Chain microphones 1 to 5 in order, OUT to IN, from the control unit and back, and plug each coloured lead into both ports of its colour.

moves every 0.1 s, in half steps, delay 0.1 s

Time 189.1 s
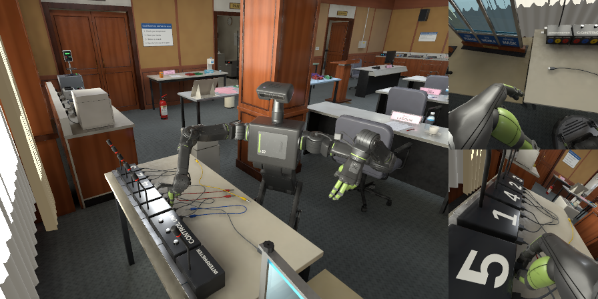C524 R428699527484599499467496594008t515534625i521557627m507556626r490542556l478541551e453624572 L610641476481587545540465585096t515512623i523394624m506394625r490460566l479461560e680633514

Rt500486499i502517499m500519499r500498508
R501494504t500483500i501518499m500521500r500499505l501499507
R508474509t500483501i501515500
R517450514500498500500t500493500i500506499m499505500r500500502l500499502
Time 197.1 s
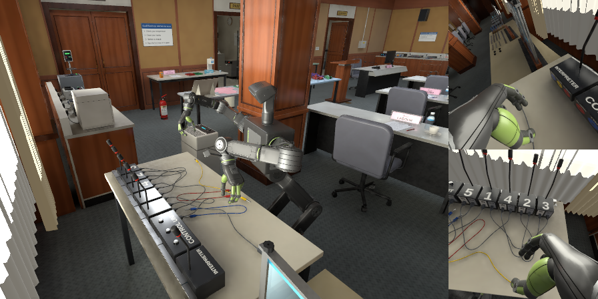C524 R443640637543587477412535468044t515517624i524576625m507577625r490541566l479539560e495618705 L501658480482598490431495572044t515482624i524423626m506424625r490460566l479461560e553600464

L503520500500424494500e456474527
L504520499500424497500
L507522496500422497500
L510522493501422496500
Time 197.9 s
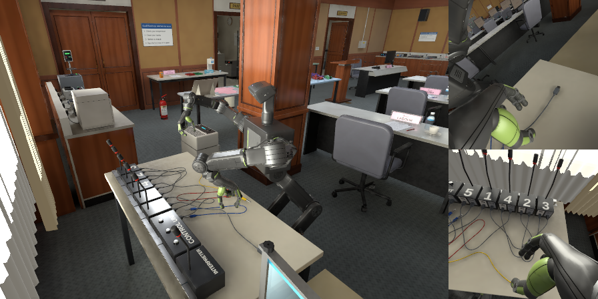C524 R443640637543587477412535468044t515517624i524576625m507577625r490541566l479539560e495618705 L503667478505598483404500472044t515482624i524423626m506424625r490460566l479461560e545602465

L521526485500422500500
L531532478500432500500e555544471
L554548464501460501500e568552469
L572564454501484501500e575554474
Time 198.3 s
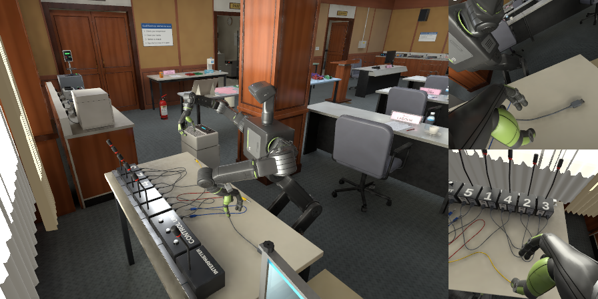C524 R443640637543587477412535468044t515517624i524576625m507577625r490541566l479539560e495618705 L510675474513598489436500423044t515482624i524423626m506424625r490460566l479461560e558612459

L581570448e575556479
L580570450
L568562455
L555552465
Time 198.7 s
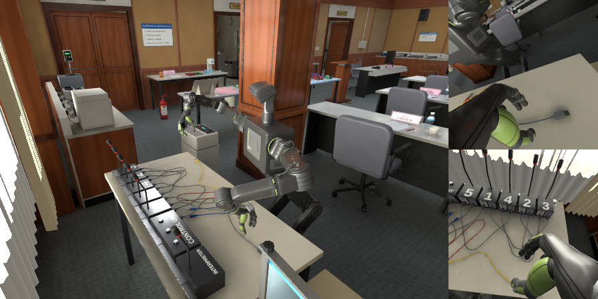C524 R443640637543587477412535468044t515517624i524576625m507577625r490541566l479539560e495618705 L524688464513599490439500420044t515482624i524423626m506424625r490460566l479461560e571621456

L537538478e525530497
L521526487499500499500
L510512493
hold
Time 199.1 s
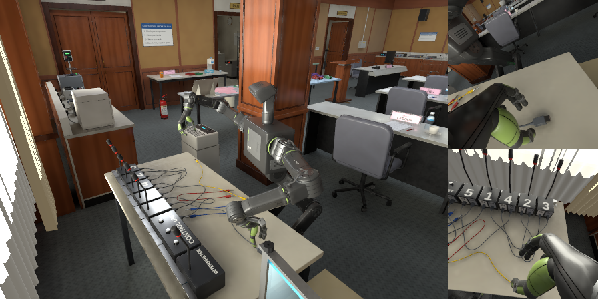C524 R443640637543587477412535468044t515517624i524576625m507577625r490541566l479539560e495618705 L533698458514599490439501421044t515482624i524423626m506424625r490460566l479461560e577626455

hold
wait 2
L501514499499498501500t500495500i500506500m500509500
L501532496m500510500
L501534496497498500500t500495500i500506500m500505500
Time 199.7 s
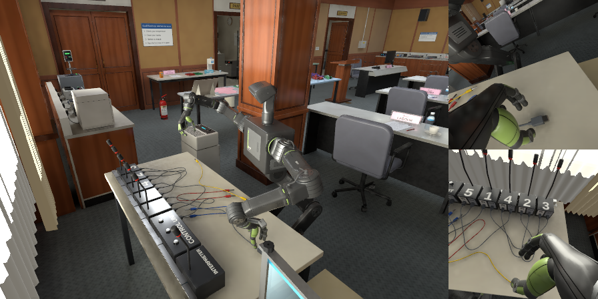C524 R443640637543587477412535468044t515517624i524576625m507577625r490541566l479539560e495618705 L533699458514599490440500420041t515481624i524425626m506426625r490460566l479461560e577627455

L501526499t500496500i500506500m500503500
L500514500t500496500
Lt500499500i500501500m500501500
L501498501t500495499i500503499m500503499r500500499
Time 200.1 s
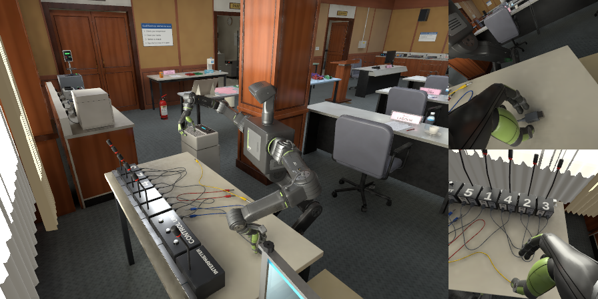C524 R443640637543587477412535468044t515517624i524576625m507577625r490541566l479539560e495618705 L533705457514598489440499420028t515476624i524433626m506433625r490460566l479461560e575628455

Lt500499500i500501500m500501500r499500500
Lt500494499i500504499m500503499r500500499l500500499
L501502501t500500501i500499500m500499500r500500501l499500500
L500508500
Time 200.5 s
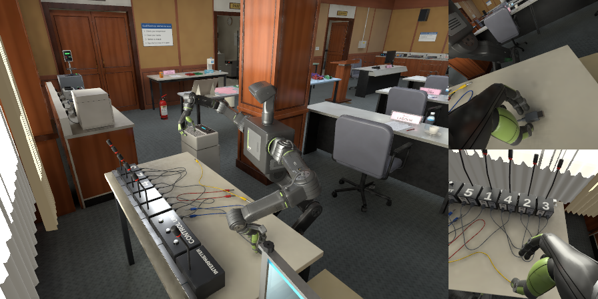C524 R443640637543587477412535468044t515517624i524576625m507577625r490541566l479539560e495618705 L533705457514598489440499420022t515472624i524435625m506435625r490460566l479461559e575628455

L501510499m500498501
L503510500t500501500l501500500e501510499
L500498500e501500501
hold
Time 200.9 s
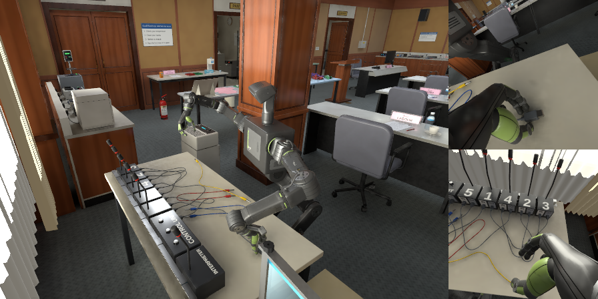C524 R443640637543587477412535468044t515517624i524576625m507577625r490541566l479539560e495618705 L533707457514598489440499420024t515473625i524434625m506435624r490460567l479461560e575628455

hold
hold
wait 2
L503500500t500494499i500504500m500504500
Lm500505500
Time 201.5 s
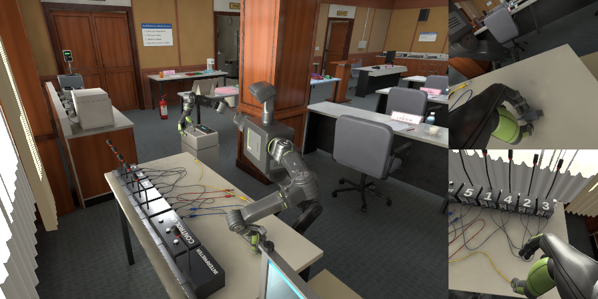C524 R443640637543587477412535468044t515517624i524576625m507577625r490541566l479539560e495618705 L533707457514598489440499420024t515473625i524434625m506434625r490460567l479461559e575628455

Lt500494500i500504500
Li500504500m500504500
L500498500t500497500i500504500m500504500
Li500505500m500504500
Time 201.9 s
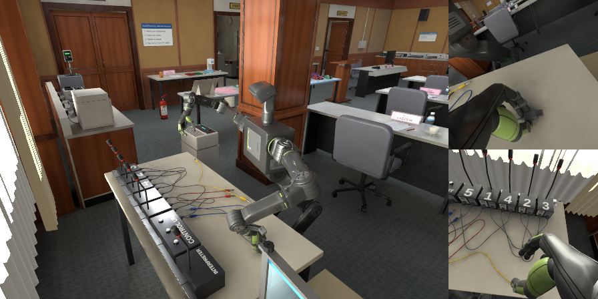C524 R443640637543587477412535468044t515517624i524576625m507577625r490541566l479539560e495618705 L533707457514598489440499420013t515467624i524438625m506439625r490460567l479461559e575628455

Lt500499500i500501500m501500500
Lt500492498i499503499m500502499r500500498l500500499
Lt501485495i498505498m500505498r500500497l500500497
Lt502482494i498508497m499507497r500500497l501500497
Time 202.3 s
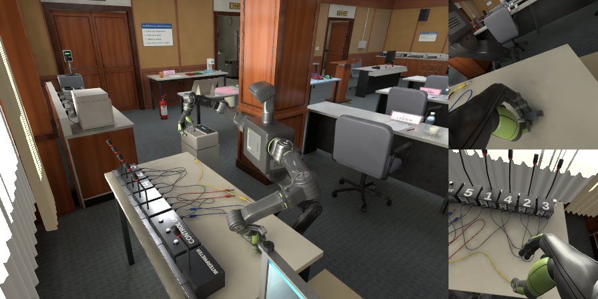C524 R443640637543587477412535468044t515517624i524576625m507577625r490541566l479539560e495618705 L533707457514598489440499420012t515467625i524440626m507441625r490460566l479461559e575628455

Lt502482494i499509497m499508497r500500497
Lr500500497l501499497
Lr500500497
Lr500500497l500500498
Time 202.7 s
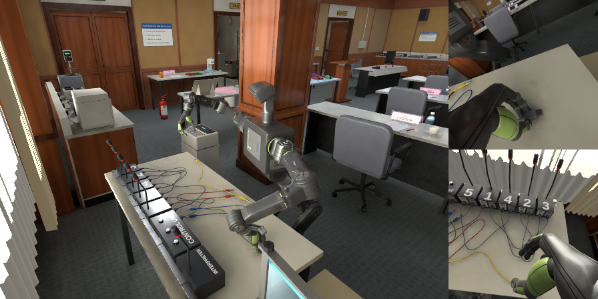C524 R443640637543587477412535468044t515517624i524576625m507577625r490541566l479539560e495618705 L533707457514598489440499420009t515465624i524440625m506442625r490460562l479461556e575628455

Lr500500497l500500498
L500494503
L491476508
L481458518500504500500r500499498l500499499
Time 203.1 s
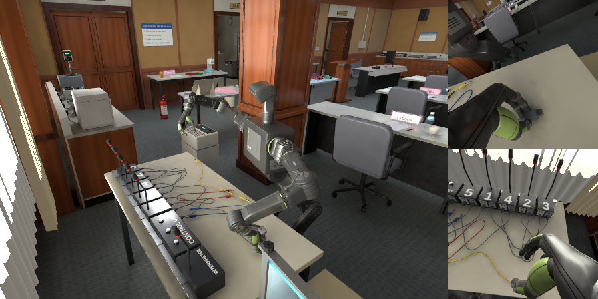C524 R443640637543587477412535468044t515517624i524576625m507577625r490541566l479539560e495618705 L533706457514598489440499420009t515465624i524440626m506442625r490460559l479460553e575628455

L466444531501526499500
L454442542503548497500
L442452552503558497500r499499499l500499499
L436468558503560497500
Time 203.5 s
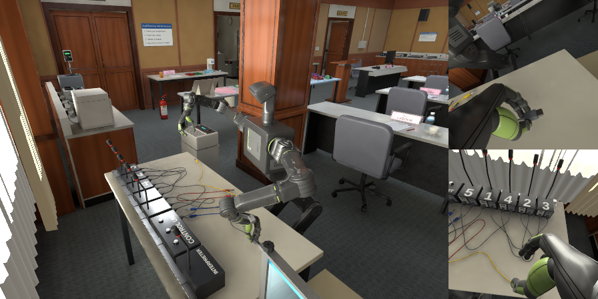C524 R443640637543587477412535468044t515517624i524576625m507577625r490541566l479539560e495618705 L525694465512598487423501436009t515465624i524440626m506442625r491459557l479459552e565623456

L433482560503562497500
L432492562503564497500r500498499
L432496562503562497500
L432498562501562496500
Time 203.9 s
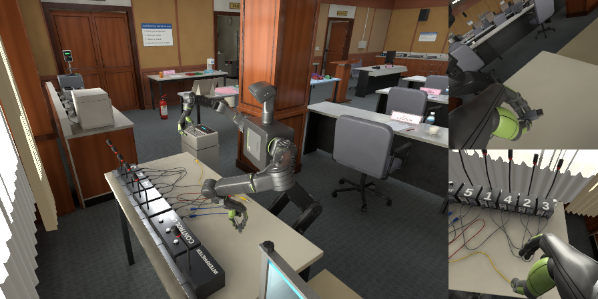C524 R443640637543587477412535468044t515517624i524576625m507577625r490541566l479539560e495618705 L511691476508598484404503473009t515465624i524440626m506442625r490458556l478459551e549621459

L432498562500562497500e406484550
L432498562500562497500e405474563
L430500560500564497500e415474567
L429504556500564497500
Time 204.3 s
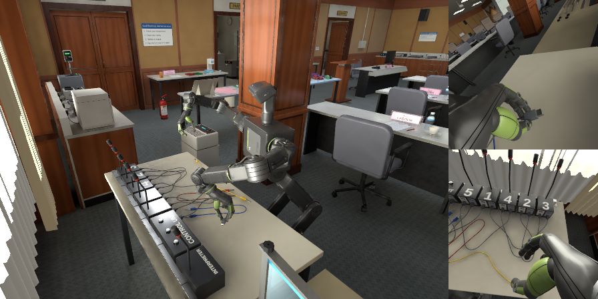C524 R443640637543587477412535468044t515517624i524576625m507577625r490541566l479539560e495618705 L495691490503598482402507520009t515465624i524440626m506442625r490457556l478458551e527617470

L430512549500560497500
L429518542500556497500
L435526528499540499500
L443530517500522500500
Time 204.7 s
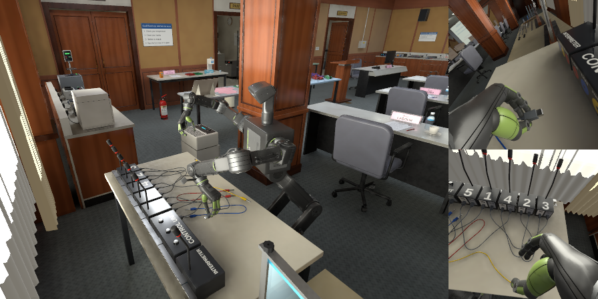C524 R443640637543587477412535468044t515517624i524576625m507577625r490541566l479539560e495618705 L477695502498598482424510564009t515465624i524440626m506442625r490457556l478458551e510618486

L459526507
L472518503499502501500
L489510500
hold
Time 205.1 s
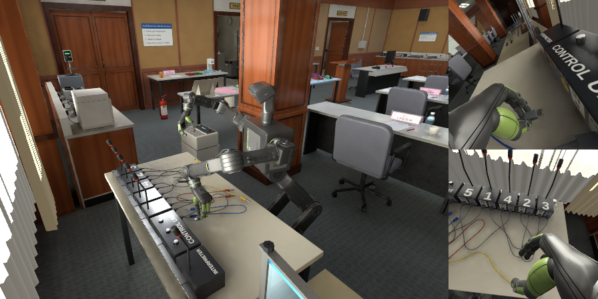C524 R443640637543587477412535468044t515517624i524576625m507577625r490541566l479539560e495618705 L469700504497598481428511569009t515465624i524440626m506442625r490457556l478458551e506622491

L501498499501500501500
hold
hold
hold
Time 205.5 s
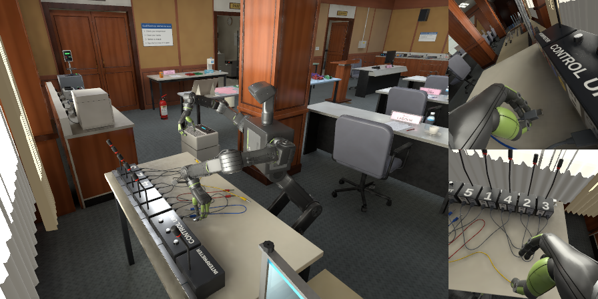C524 R443640637543587477412535468044t515517624i524576625m507577625r490541566l479539560e495618705 L468700504496598482428510569009t515465624i524440626m506442625r490457556l478458551e506622491

L504498499
hold
L503498497
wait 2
L500498497
L486498489500500503500
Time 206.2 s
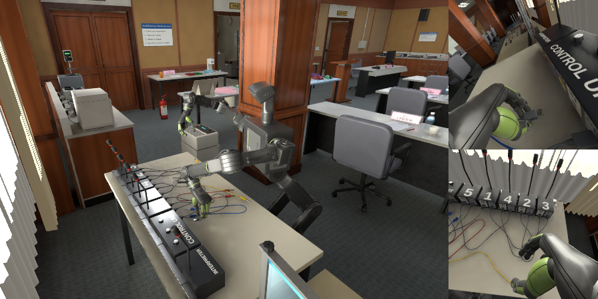C524 R443640637543587477412535468044t515517624i524576625m507577625r490541566l479539560e495618705 L468700504496598482428510569009t515465624i524440626m506442625r490457556l478458551e506622491

L472498480503500506500
L462498476503498506500
L458498471501498504500
L463498474
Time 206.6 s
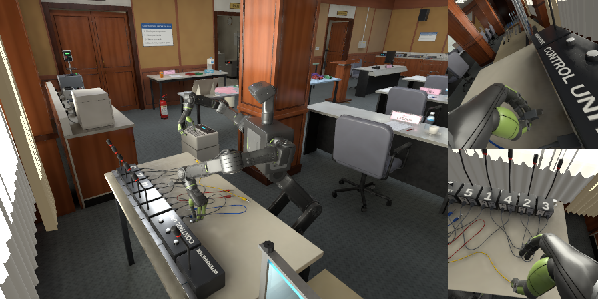C524 R443640637543587477412535468044t515517624i524576625m507577625r490541566l479539560e495618705 L463700500493598483428507569009t515465624i524440626m506442625r490457556l478458551e506623491

L473498479
L483498486
L492498491
L496498496
